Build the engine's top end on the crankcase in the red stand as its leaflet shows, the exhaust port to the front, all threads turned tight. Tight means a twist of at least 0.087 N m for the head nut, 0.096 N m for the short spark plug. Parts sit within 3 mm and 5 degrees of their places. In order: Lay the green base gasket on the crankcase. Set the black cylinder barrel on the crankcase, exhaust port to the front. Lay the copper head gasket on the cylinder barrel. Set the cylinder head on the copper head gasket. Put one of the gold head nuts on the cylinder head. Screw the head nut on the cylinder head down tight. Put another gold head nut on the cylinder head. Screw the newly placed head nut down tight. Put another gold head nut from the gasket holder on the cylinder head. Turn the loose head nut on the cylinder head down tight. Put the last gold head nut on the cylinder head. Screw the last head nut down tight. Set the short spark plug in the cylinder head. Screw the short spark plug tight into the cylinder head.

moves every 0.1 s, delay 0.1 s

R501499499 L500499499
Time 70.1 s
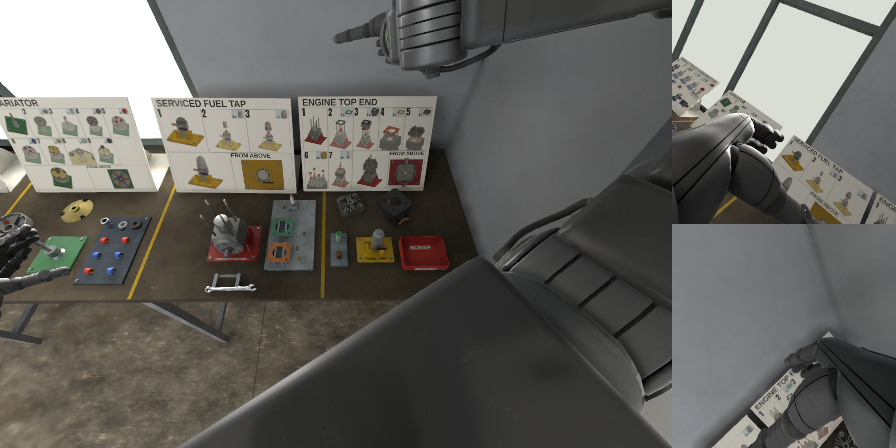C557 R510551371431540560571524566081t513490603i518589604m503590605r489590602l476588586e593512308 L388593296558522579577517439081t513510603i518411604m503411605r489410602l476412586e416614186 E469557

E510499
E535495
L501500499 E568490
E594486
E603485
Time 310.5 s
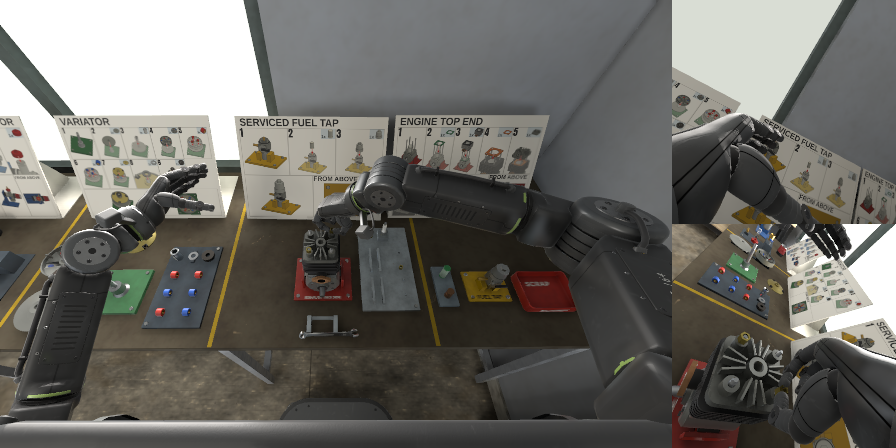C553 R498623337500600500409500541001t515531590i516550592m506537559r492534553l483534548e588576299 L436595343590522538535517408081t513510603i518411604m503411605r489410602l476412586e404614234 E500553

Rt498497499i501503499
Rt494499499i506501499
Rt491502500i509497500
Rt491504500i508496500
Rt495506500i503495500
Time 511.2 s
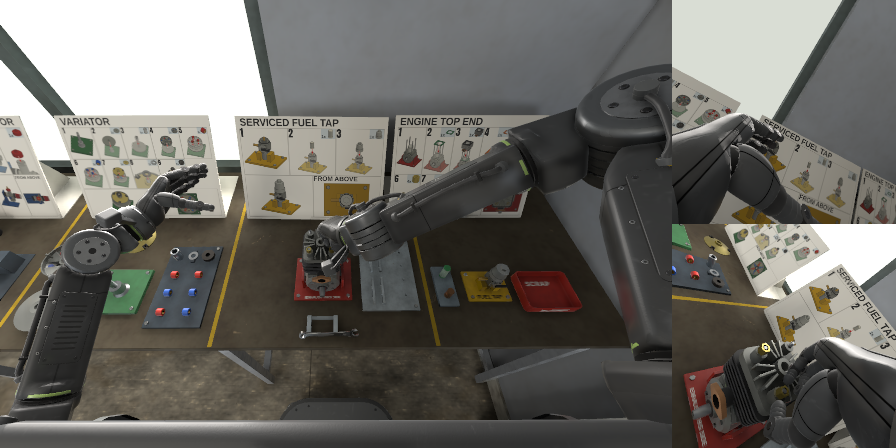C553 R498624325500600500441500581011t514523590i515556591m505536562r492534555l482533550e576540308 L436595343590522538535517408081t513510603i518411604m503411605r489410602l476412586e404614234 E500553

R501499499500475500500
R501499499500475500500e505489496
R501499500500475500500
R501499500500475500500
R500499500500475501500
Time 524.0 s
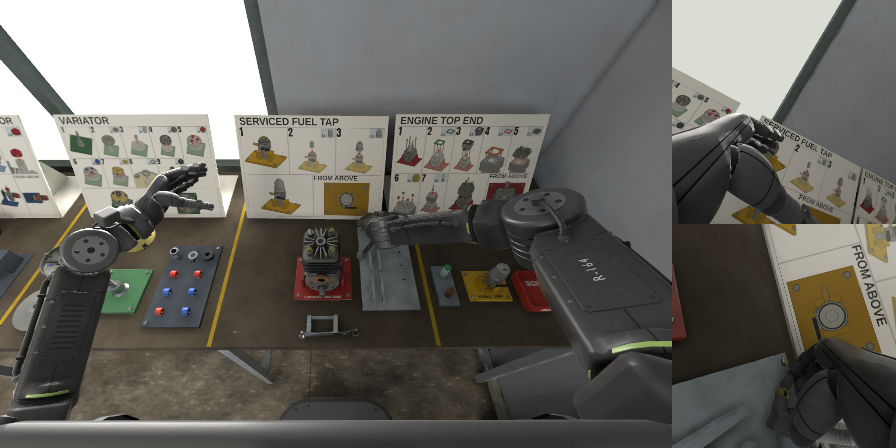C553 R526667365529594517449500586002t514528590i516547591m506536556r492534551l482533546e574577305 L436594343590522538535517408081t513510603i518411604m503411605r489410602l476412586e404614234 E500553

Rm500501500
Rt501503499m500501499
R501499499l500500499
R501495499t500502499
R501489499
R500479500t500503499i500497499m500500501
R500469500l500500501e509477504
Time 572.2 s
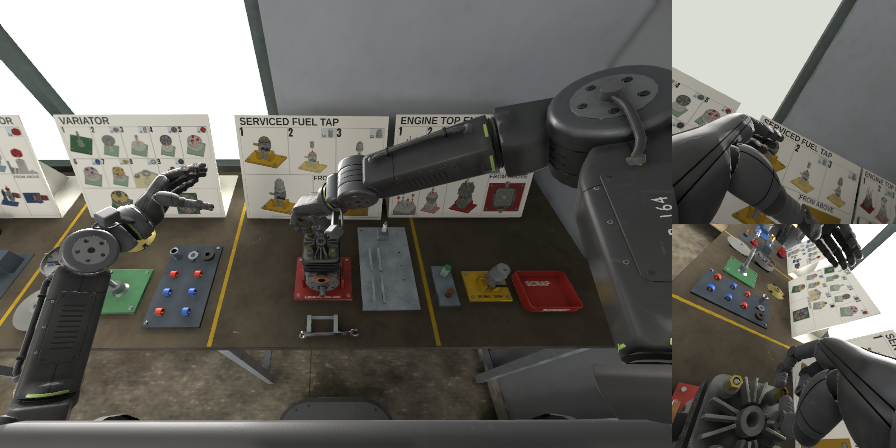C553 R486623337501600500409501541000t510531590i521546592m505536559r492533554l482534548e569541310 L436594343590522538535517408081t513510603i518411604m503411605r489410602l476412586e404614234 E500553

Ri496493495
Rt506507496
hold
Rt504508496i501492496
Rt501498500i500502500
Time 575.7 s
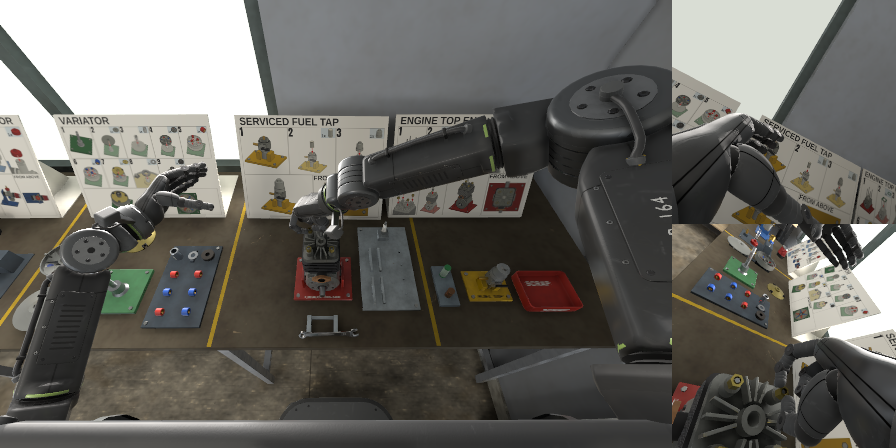C553 R486623337501600500409501541000t507532590i522546591m505536559r492533554l482534548e569542310 L436594343590522538535517408081t513510603i518411604m503411605r489410602l476412586e404614234 E500553

hold
Rt506506497
Rt506507496
Ri497493496
Rt506508496
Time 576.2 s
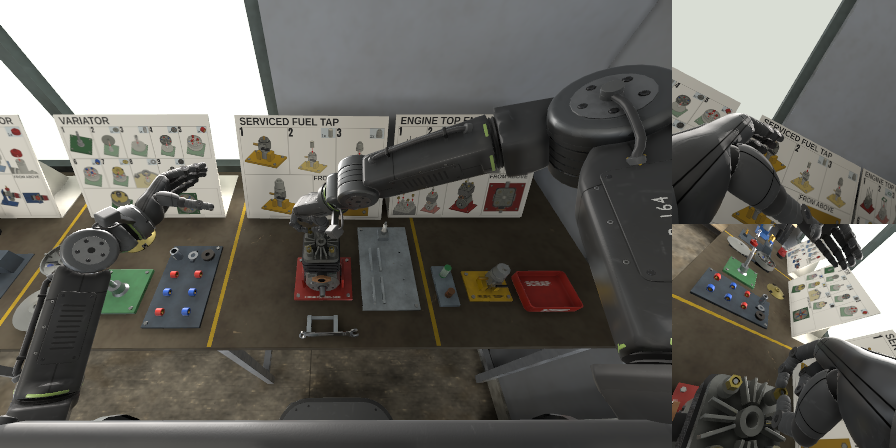C553 R486623337501600500409501541000t511530590i520547592m505536559r492533554l482534548e569541310 L436594343590522538535517408081t513510603i518411604m503411605r489410602l476412586e404614234 E500553

hold
Rt504508496
Rt501499499i499500499
Rt501497499i499502499
Rt501496499i499504499
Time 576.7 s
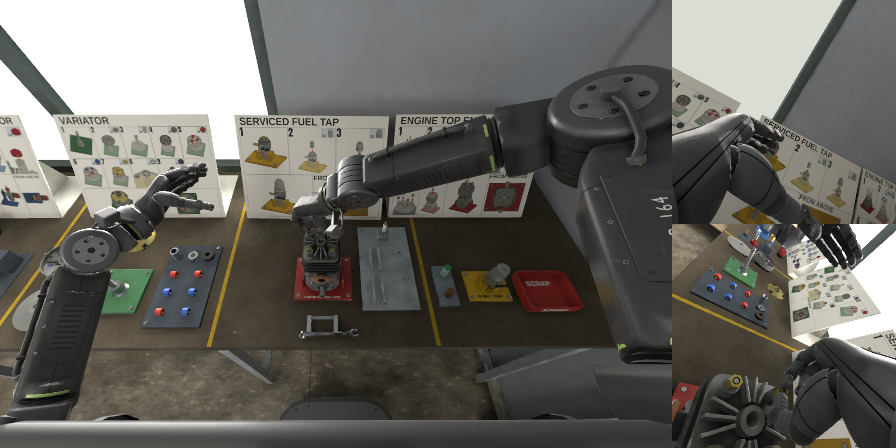C553 R486623337501600500409501541000t515530590i516548592m505536559r492533554l482534548e569541310 L436594343590522538535517408081t513510603i518411604m503411605r489410602l476412586e404614234 E500553

Rt499497500i500503500
Rt495498500i504502500
Rt492500500i508499500
Rt491503500i508497500
Rt494504500i504496500
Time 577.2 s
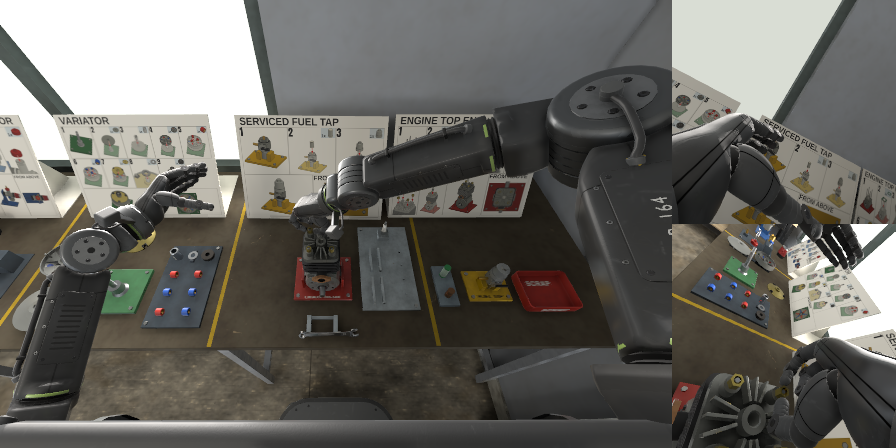C553 R486623337501600500409501541006t511526589i519552592m505536559r492533554l482534548e569542310 L436594343590522538535517408081t513510603i518411604m503411605r489410602l476412586e404614234 E500553

Rt500506500i499494499
Rt506509498i496491497
Rt507509497i495491496
Rt506505498
Rt507505498
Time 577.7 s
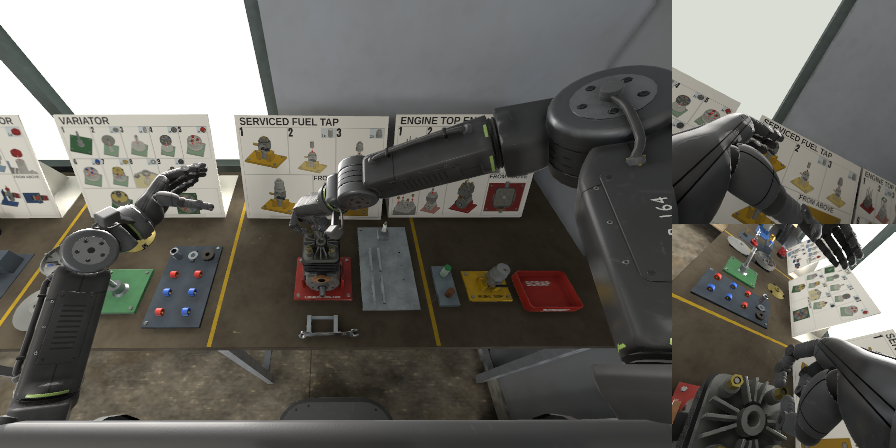C553 R486623337501600500409501541000t508532590i521546592m505536559r492533554l482534548e569542310 L436594343590522538535517408081t513510603i518411604m503411605r489410602l476412586e404614234 E500553

Rt507506497i497493496
hold
Rt506507496i497493495
hold
Rt506507495i497493495
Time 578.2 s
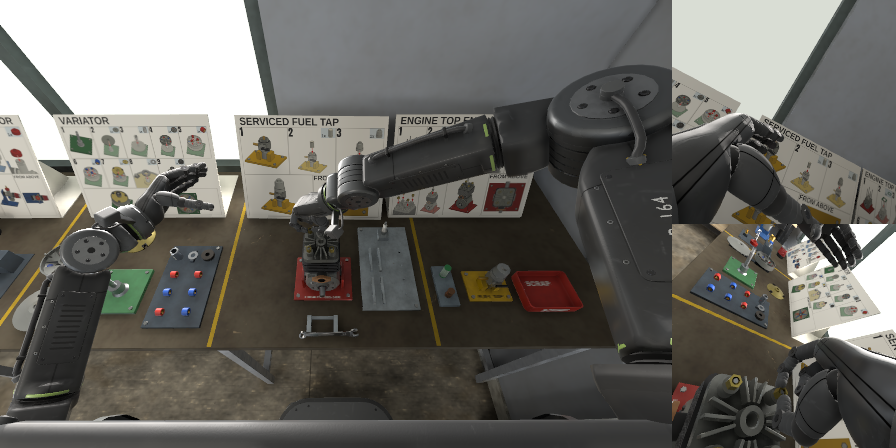C553 R486623337501600500409501541000t511531591i520547592m505536559r492533554l482534548e569541310 L436594343590522538535517408081t513510603i518411604m503411605r489410602l476412586e404614234 E500553

hold
Rt504508496
Rt501498500i499501500
Rt501496500i499504500
hold
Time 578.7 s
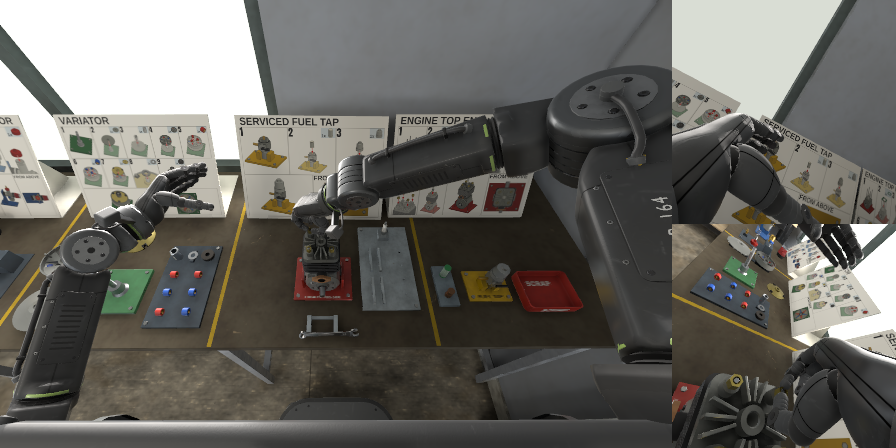C553 R486623337501600500409501541001t515529590i515549592m505536559r492533554l482534548e569542310 L436594343590522538535517408081t513510603i518411604m503411605r489410602l476412586e404614234 E500553

Rt497497500i503503500
R501500499t493500500i507500499
Rt490502500i509497499
Rt493504500i506496500
Rt498505499i501495499
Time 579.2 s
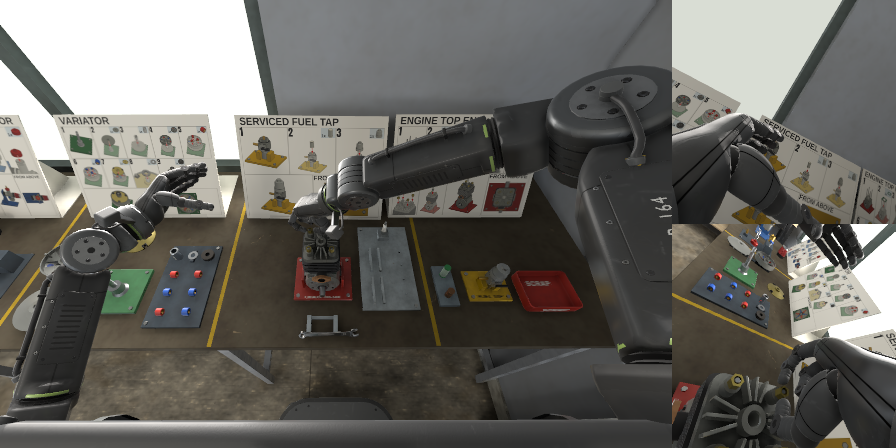C553 R486623337501600500409501541004t507527590i523551591m505536559r492533554l482534548e569542310 L436594343590522538535517408081t513510603i518411604m503411605r489410602l476412586e404614234 E500553

Rt504507499i497492498
Rt507509497i495490496
Rt507506498i496493497
Ri496494497
hold
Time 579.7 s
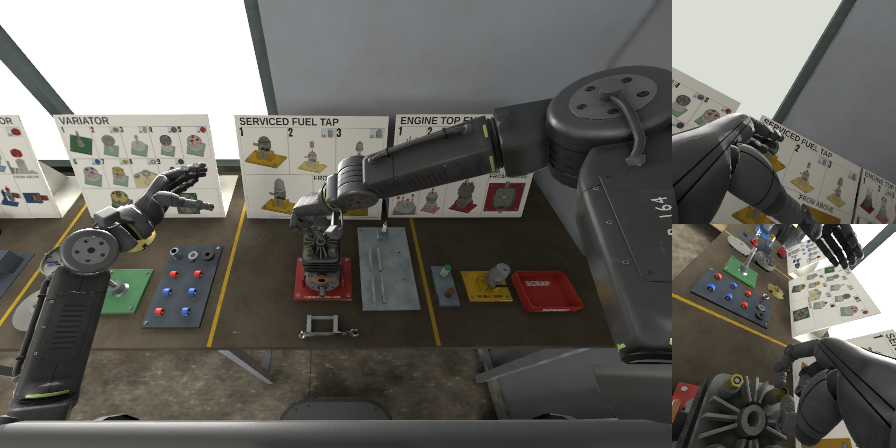C553 R486623337501600500409501541000t508532590i522545591m505536559r492533554l482534548e569542310 L436594343590522538535517408081t513510603i518411604m503411605r489410602l476412586e404614234 E500553

Rt507506497
Rt507506496i496494495
hold
Rt507507496i496493496
hold
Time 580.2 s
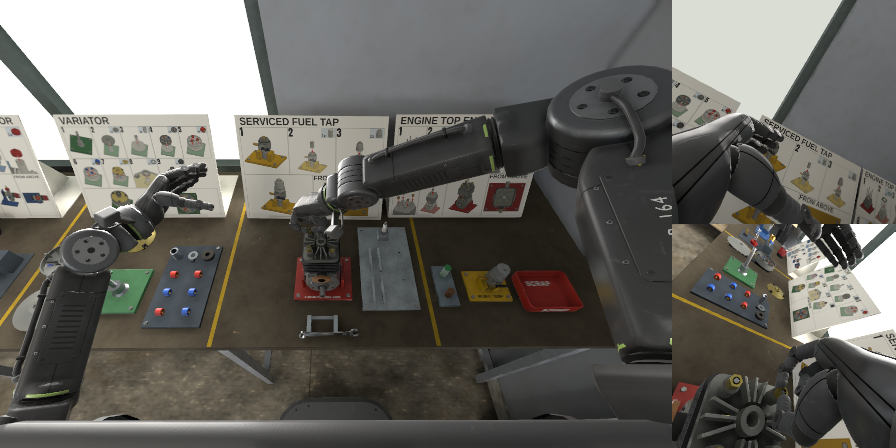C553 R486623337501600500409501541000t512530590i519547592m505536559r492533554l482534548e569542310 L436594343590522538535517408081t513510603i518411604m503411605r489410602l476412586e404614234 E500553

Ri498492496
Rt501499499i498500499
Rt501497499i499503499
Rt501496499i499504499
Rt499497500i501503500
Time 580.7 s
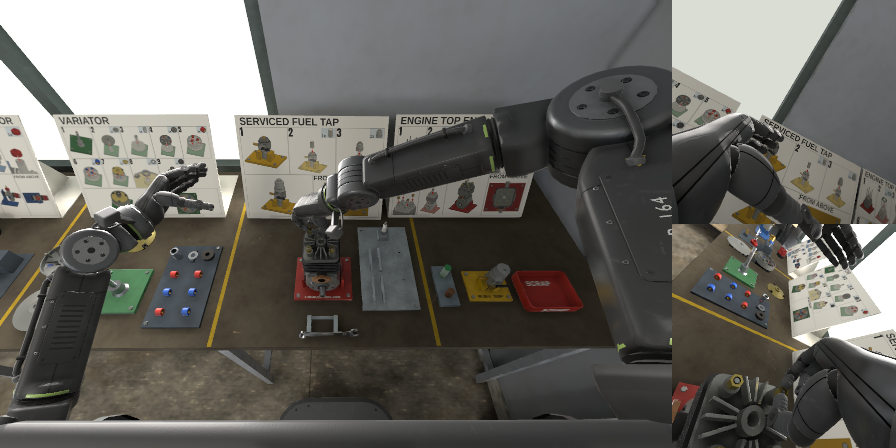C553 R486623337501600500409501541002t515529590i515549592m505536559r492533554l482534548e569542310 L436594343590522538535517408081t513510603i518411604m503411605r489410602l476412586e404614234 E500553

Rt494499500i505501500
Rt491501500i508498500
Rt491503500i508497500
Rt496504500i504496499
Rt502507499i499493498
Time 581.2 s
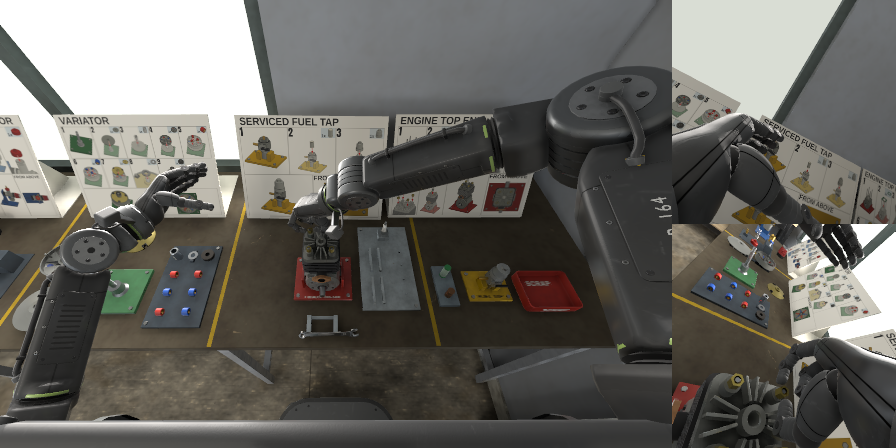C553 R486623337501600500409501541004t507527589i523550592m505536559r492533554l482534548e569542310 L436594343590522538535517408081t513510603i518411604m503411605r489410602l476412586e404614234 E500553

Rt506509498i495491497
Rt507509498i495491497
Rt506505498i496494497
Rt507505498
Rt507505497
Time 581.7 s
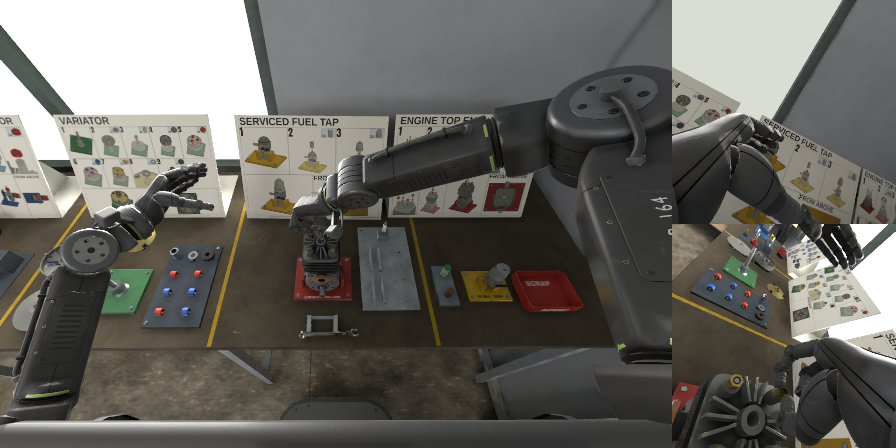C553 R486623337501600500409500541000t508532590i522546592m505536559r492533554l482534548e569542310 L436594343590522538535517408081t513510603i518411604m503411605r489410602l476412586e404614234 E500553

Rt507506497i496494496
Rt507506496
hold
Rt506507496i498492496
Rt505508496
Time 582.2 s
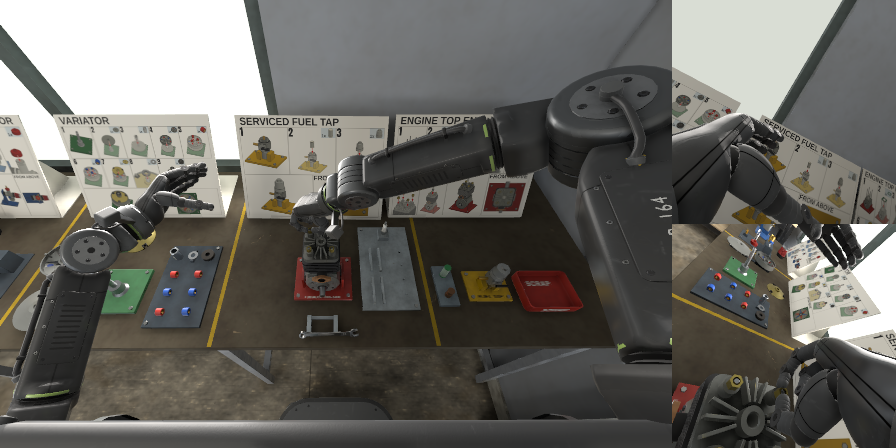C553 R486623337501600500409501541000t513530590i519548592m505536559r492533554l482534548e569542310 L436594343590522538535517408081t513510603i518411604m503411605r489410602l476412586e404614234 E500553

hold
Rt501497500i497502499
Rt501496500i497505499
Rt500496500i499505499
Rt496498500i503502500
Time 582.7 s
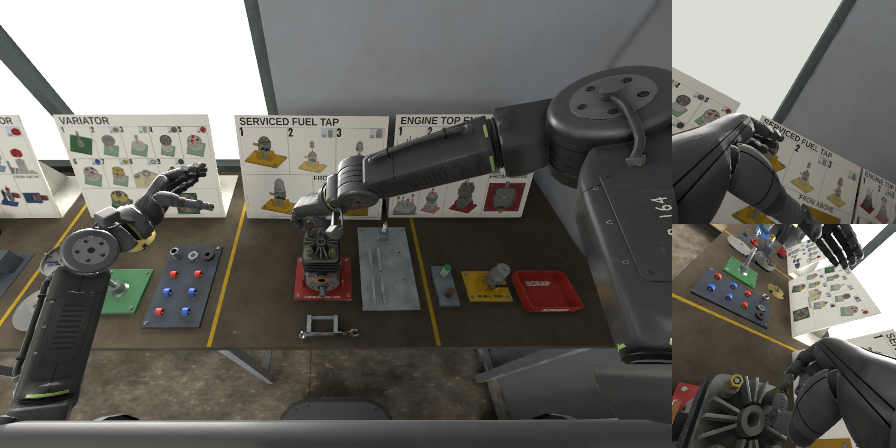C553 R486623337501600500409501541004t515527590i515551592m505536559r492533554l482534548e569542310 L436594343590522538535517408081t513510603i518411604m503411605r489410602l476412586e404614234 E500553

Rt492500500i507499500
Rt490502500i508496500
Rt493504500i505496500
Rt499506499i500494499
Rt505508498i496492497
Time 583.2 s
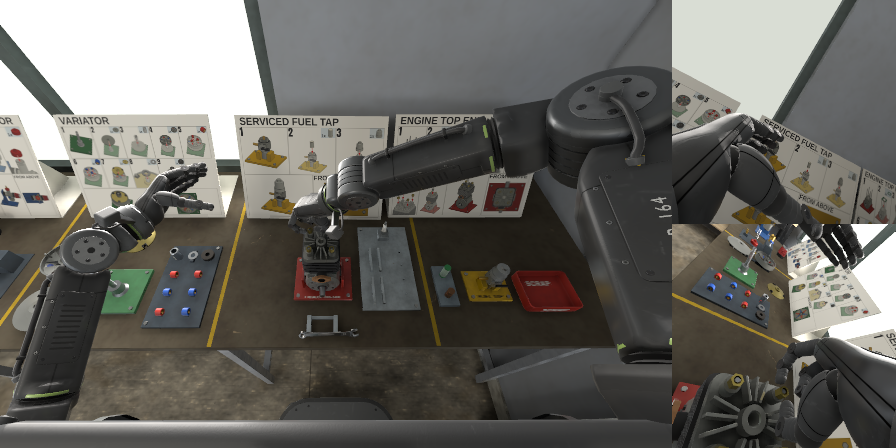C553 R486623337501600500409501541002t505528590i523549592m505536559r492533554l482534548e569542310 L436594343590522538535517408081t513510603i518411604m503411605r489410602l476412586e404614234 E500553

Rt507509497i495491496
Rt507505498i496493497
hold
Rt507505497
Rt507506497
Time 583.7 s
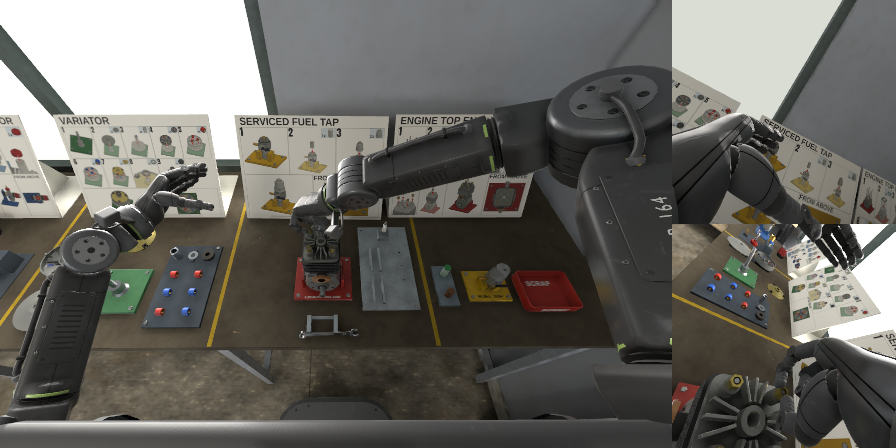C553 R486623337501600500409501541000t509531590i521547592m505536559r492533554l482534548e569542310 L436594343590522538535517408081t513510603i518411604m503411605r489410602l476412586e404614234 E500553

hold
Rt506507496i496493495
Rt506507496
hold
Rt504508496
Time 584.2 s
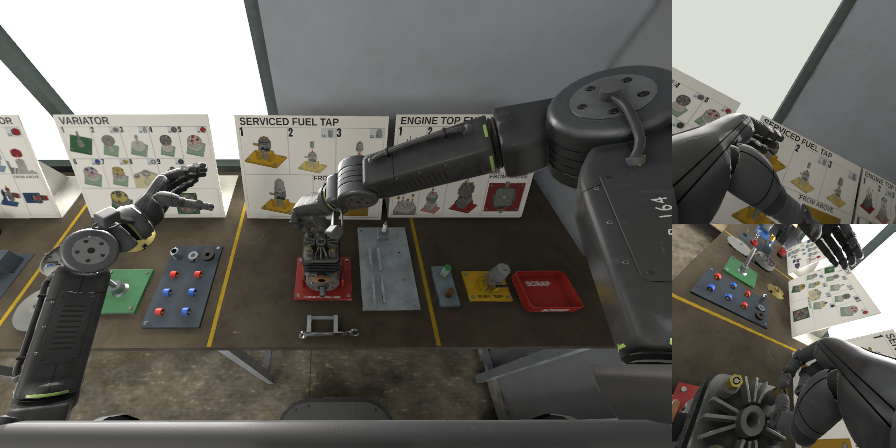C553 R486623337501600500409501541000t514530590i516548593m505536559r492533554l482534548e570542310 L436594343590522538535517408081t513510603i518411604m503411605r489410602l476412586e404614234 E500553

Rt502499499i500501499
Rt502496499i500504499
Rt501496500
Rt497497500i502503500
Rt493499500i506500500
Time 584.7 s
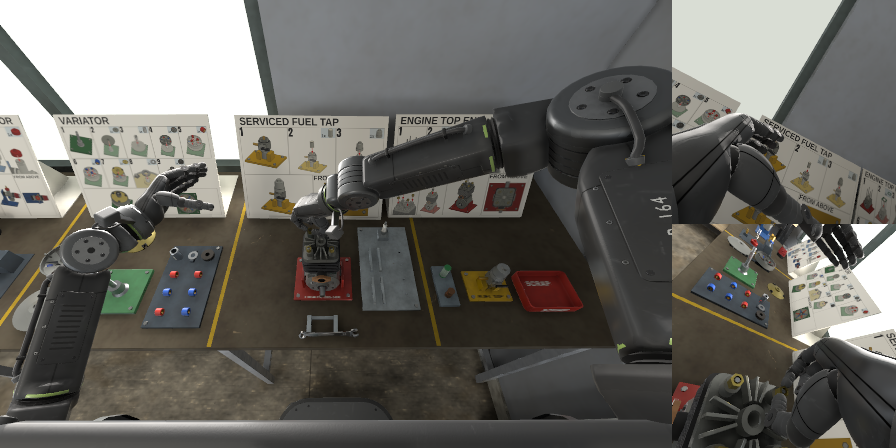C553 R486623337501600500409501541004t516527589i515551591m505536559r492533554l482534548e569542310 L436594343590522538535517408081t513510603i518411604m503411605r489410602l476412586e404614234 E500553

Rt490502500i508497500
Rt491503500
Rt497505500i502495500
Rt503507499i498493498
Rt507509498i495491497
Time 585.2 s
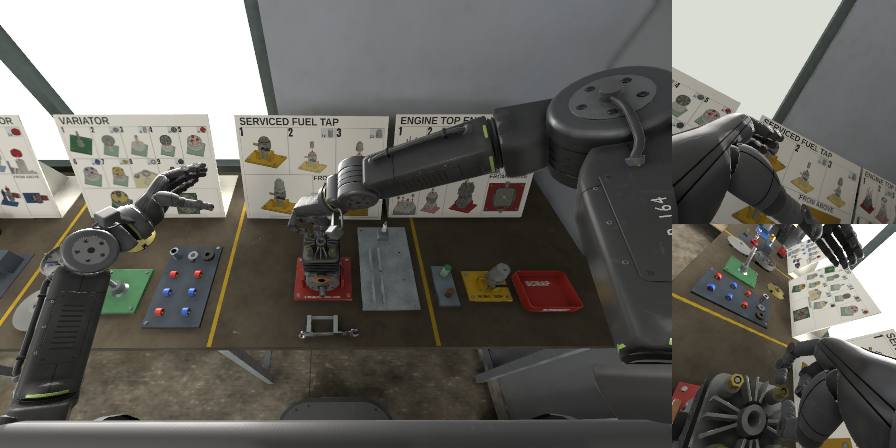C553 R486623337501600500409501541001t505529590i523549592m505536559r492533554l482534548e569542310 L436594343590522538535517408081t513510603i518411604m503411605r489410602l476412586e404614234 E500553

Rt507506498
Ri496494497
Rt507506497
hold
Rt506507496
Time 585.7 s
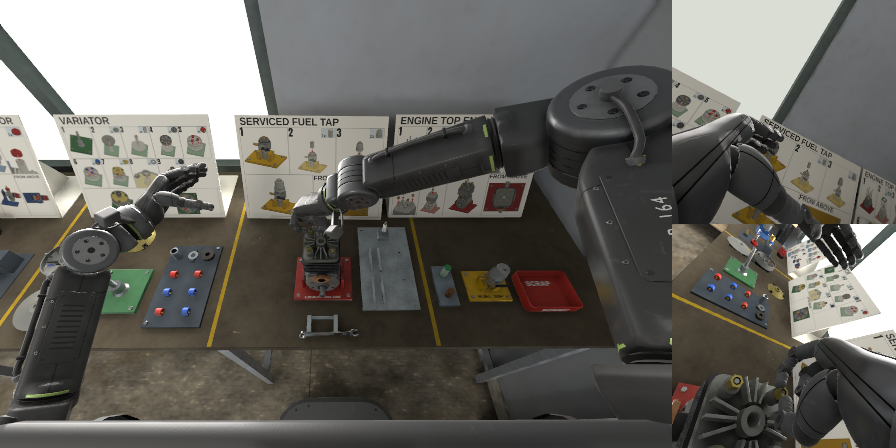C553 R486623337501600500409501541000t510531590i520547592m505536559r492533554l482534548e569542310 L436594343590522538535517408081t513510603i518411604m503411605r489410602l476412586e404614234 E500553

Rt506507496i497493496
Ri497493495
Rt506507495
Ri499492495
Rt502499499i498500499
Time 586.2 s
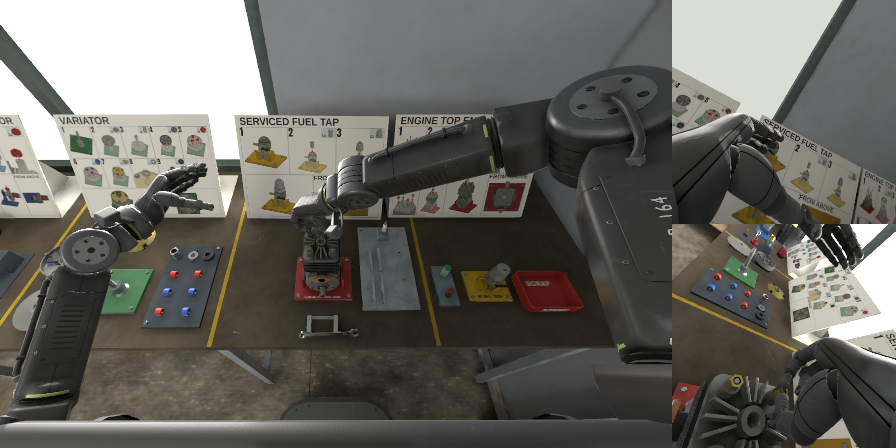C553 R486623337501600500409501541000t514530590i517548592m505536559r492533554l482534548e570542310 L436594343590522538535517408081t513510603i518411604m503411605r489410602l476412586e404614234 E500553

Rt501497500i498503500
Rt501496500i499505500
Rt499497500i501503500
Rt495499500i504501499
Rt491501500i507498499
